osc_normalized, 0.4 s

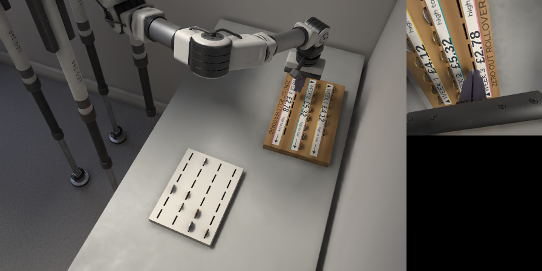R 728 210 67, 0 1 -100, -98 -18 0, 1. Base. Camera 897 -682 978, -30 51 -81, 86 51 0

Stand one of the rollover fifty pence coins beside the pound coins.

[-0.002, -0.007, -0.093, 0.000, 0.000, 0.000, 1.00, 0.000, 0.000, 0.000]
